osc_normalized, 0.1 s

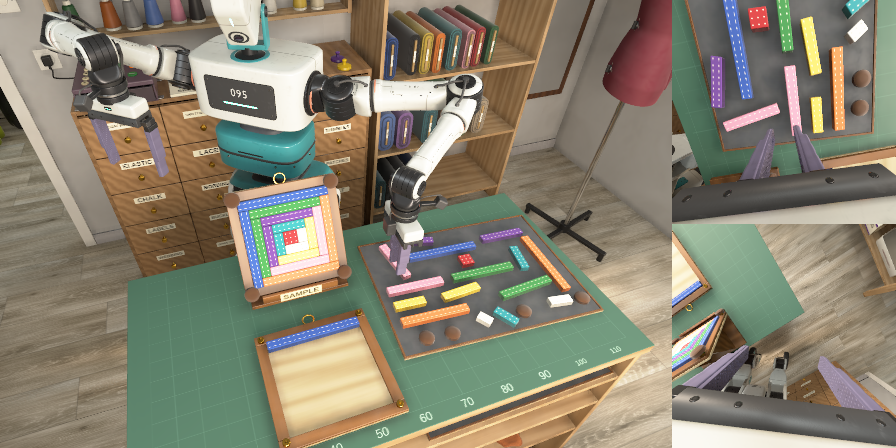R 424 -117 343, 0 0 -100, 0 -100 0, 128. L 275 487 87, 1 0 -100, 80 61 1, 35. Base. Camera 1058 623 939, -69 -27 -68, -36 93 0

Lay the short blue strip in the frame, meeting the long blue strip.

[0.000, 0.000, 0.000, 0.000, 0.000, 0.000, -1.00, -0.128, 0.078, 0.000, 0.000, 0.000, 0.000, 0.46, 0.000, 0.000, 0.000]
